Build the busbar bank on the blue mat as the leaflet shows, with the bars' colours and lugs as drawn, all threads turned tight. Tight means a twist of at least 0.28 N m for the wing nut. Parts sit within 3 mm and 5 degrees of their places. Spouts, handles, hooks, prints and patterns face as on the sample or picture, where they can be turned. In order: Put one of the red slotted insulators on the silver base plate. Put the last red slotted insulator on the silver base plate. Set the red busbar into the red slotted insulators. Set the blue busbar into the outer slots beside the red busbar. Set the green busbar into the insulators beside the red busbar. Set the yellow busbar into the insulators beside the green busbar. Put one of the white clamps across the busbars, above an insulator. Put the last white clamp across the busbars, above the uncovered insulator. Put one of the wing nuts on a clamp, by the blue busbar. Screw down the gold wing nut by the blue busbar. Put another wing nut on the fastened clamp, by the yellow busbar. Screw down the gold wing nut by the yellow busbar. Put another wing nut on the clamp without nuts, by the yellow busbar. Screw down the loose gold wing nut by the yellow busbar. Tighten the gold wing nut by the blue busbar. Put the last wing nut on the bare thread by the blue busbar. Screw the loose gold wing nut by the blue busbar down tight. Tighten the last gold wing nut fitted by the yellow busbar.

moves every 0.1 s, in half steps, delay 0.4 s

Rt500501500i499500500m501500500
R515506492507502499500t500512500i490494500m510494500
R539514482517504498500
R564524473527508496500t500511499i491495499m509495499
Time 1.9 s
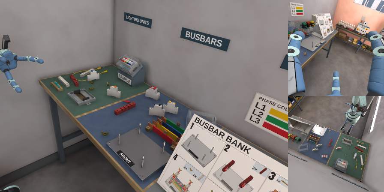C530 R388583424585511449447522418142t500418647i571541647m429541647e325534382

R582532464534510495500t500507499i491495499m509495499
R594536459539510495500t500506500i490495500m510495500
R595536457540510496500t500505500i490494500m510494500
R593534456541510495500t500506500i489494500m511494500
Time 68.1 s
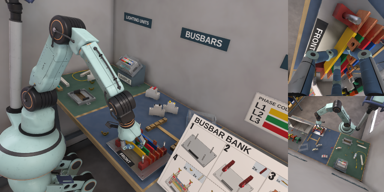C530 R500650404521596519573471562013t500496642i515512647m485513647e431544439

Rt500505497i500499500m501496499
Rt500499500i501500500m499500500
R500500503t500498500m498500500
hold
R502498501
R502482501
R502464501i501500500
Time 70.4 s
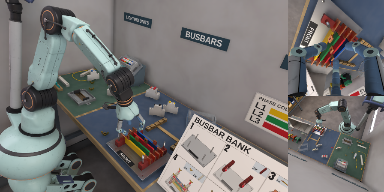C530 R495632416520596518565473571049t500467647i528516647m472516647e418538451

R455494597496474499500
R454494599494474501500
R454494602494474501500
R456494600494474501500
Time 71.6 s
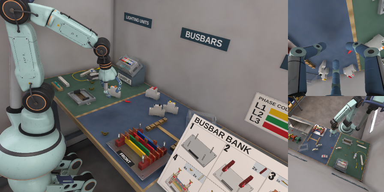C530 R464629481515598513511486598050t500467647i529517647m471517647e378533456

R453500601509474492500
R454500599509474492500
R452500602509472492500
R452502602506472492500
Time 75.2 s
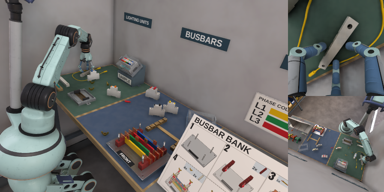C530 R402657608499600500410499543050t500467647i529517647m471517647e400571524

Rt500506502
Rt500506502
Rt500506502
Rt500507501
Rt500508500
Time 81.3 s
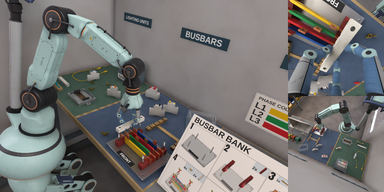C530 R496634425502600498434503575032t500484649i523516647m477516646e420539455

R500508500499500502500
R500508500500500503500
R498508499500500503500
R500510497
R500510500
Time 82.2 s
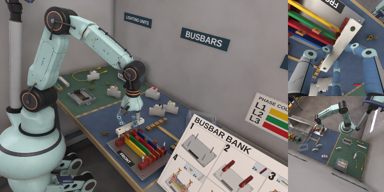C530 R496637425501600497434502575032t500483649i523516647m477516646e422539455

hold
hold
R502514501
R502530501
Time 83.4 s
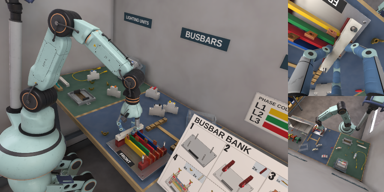C530 R496645425501600497434502575032t500484649i523516647m477516646e425541454

R496498505t500498499i502501499m497501499
R498478503t500496499i504502500m495502500
R497454507502498501500t500482497i511505500m488505500
R486446527502490501500t500482496i508503500m491503500
R472454552501482498500t500489497i503499500m496500500
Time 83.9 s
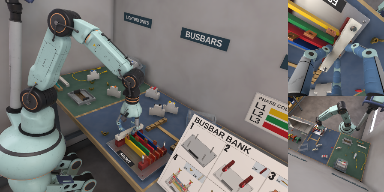C530 R495645425501600497434503575034t500482650i523517647m477517647e425541454

R461472574502474497500t500499499i497497500m503497500
R453488591504468498500t500503500
R452496595506466499500
R452496595506468499500i499499500
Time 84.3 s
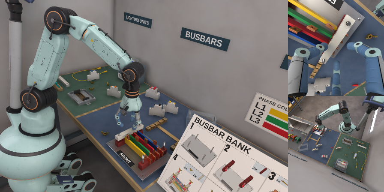C530 R494637428501600498431502573056t500467648i531520647m468520646e420539456

R452498595507468498500t500501500
R451498597507466498500m500499500
R450498598506466499500
R450498598506466499500
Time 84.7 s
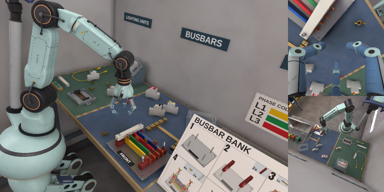C530 R484634447503600500417502555052t500466646i529517647m471518646e406535461

R451498597507468498500
R451496597507468498500
R451496597507466498500
R449498595505466497500
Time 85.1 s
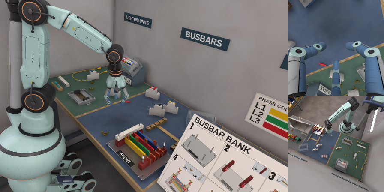C530 R473633468504600504406502533050t500467646i529517647m471517646e393533461

R444496593505466497500
R434494588507466498500
R426494579505466497500
R420492572504468495500
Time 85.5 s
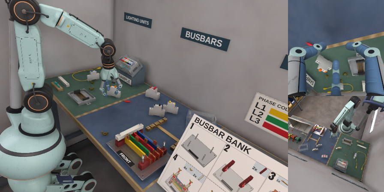C530 R462632489504600509400504508050t500467646i529517647m471517646e387533456

R417490569507468495500
R417492569507468495500
R415492571504466495500
R414490569504466495500
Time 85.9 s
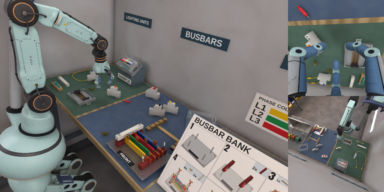C530 R448631507505599512402507483050t500467646i529517647m471517646e386532449

R415492568507468495500
R419492566505470497500
R435494553504474498500
R453496539504482498500
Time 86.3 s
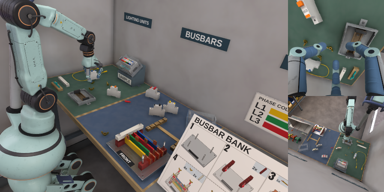C530 R430629522506598516410513459050t500467646i529517647m471517646e390533442

R474498520503490500500
hold
hold
hold
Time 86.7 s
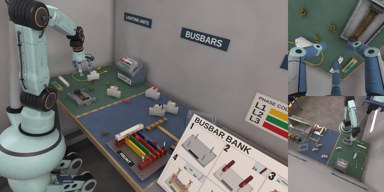C530 R413627535506598520422518441050t500467646i529517647m471517646e397533444

B496502500
B485508501
B473515501
B466520501
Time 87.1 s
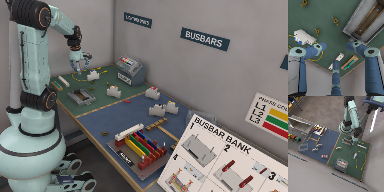C530 R410627538506597522424518437050t500467646i529517647m471517646e398533445

B468518501
B479511501
hold
hold
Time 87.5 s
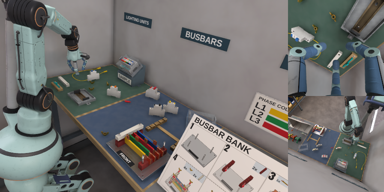C530 R404627536505597522424518437050t500467646i529517647m471517646e391533443

hold
hold
hold
hold
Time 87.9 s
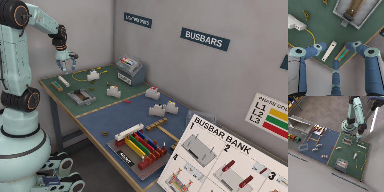C530 R391627534506597522425519437050t500467646i529517647m471517646e381533441

hold
R487508516497500500500
R474518536493500502500
R462526554487500503500
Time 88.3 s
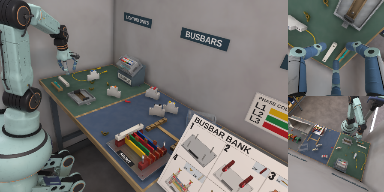C530 R393627534505597522424518437050t500467646i529517647m471517646e381533441

R453530565486500504500
R449534569486500504500
R449538567486500504500
R453544565486500504500
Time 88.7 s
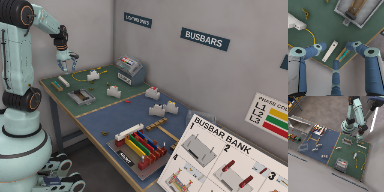C530 R390629538505598520424516437050t500467646i529517647m471517646e383533447

R458544559487500503500
R468538543492500504500
R477528528495500503500
R489514514
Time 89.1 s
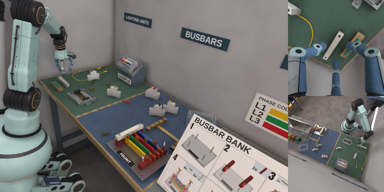C530 R379636552502600508424507435050t500467646i529517647m471517646e384536470

R497504503
hold
hold
hold
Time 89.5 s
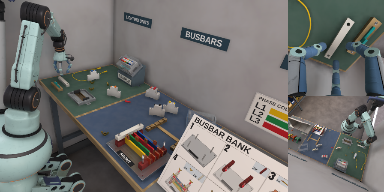C530 R372644562500600500424500435050t500467646i529517647m471517646e381542486

hold
hold
R502500501
hold
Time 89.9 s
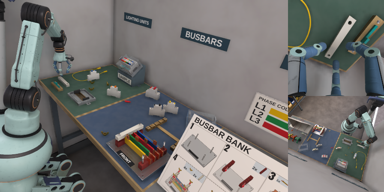C530 R372645562500600500424500435050t500467646i529517647m471517646e381542486

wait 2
R498516493
R497534487
R497546487
R498548490
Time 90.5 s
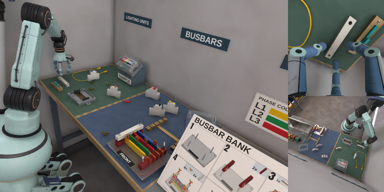C530 R372645562500600500424500435050t500467646i529517647m471517646e381542487

R499544494
R501534498
R500516500
hold
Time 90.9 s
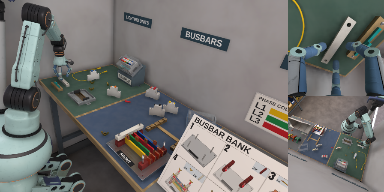C530 R371652560500600500424500435050t500467646i529517647m471517646e381543488

hold
hold
R500502500t500505502i494496499m506497500
Ri494496500
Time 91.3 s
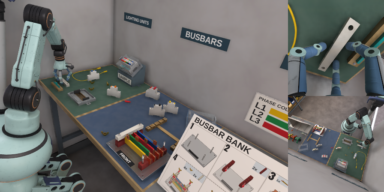C530 R371658560500600500424500435050t500467646i529517647m471517646e381545491

Rt500506502i495497500
Rt500506502
Rt500506501
Rt500508500
Rt500510499
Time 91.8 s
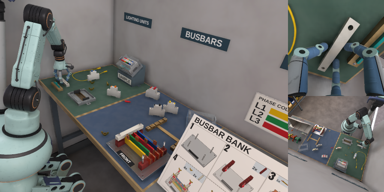C530 R371658560500600500424500435041t500471648i524514647m476514646e381545491

Rt500511498
Rt500512497i500498499m500498500
Rt500514495i500496499m500496500
Rt500515493i500494498m500493500
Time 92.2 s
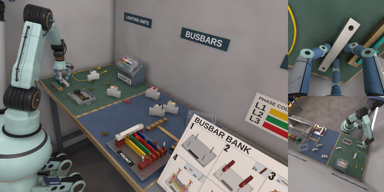C530 R371658560500600500424500435034t500478650i523514647m477514646e381545491

Rt500517492i500491498m500490500
R500496500t500518491i499490498m502490499
R500474500i497489498m503489498
R501452498
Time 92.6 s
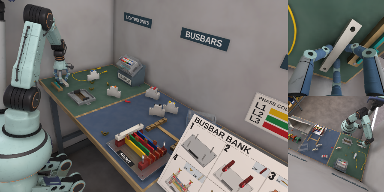C530 R371658560500600500424500435033t500483650i523516647m477516647e381545491

R503436497500504500500
R507430495500510500500
R515424484500524500500
R525420472500540500500
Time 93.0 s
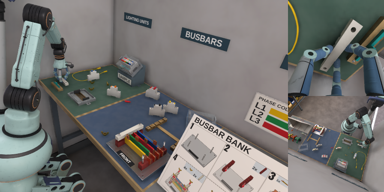C530 R371655560500600500424500435032t500484649i523516646m477516648e381544490

R543434453499554502500
R560452435499564502500
R569472427498566499500
R573488422498564499500
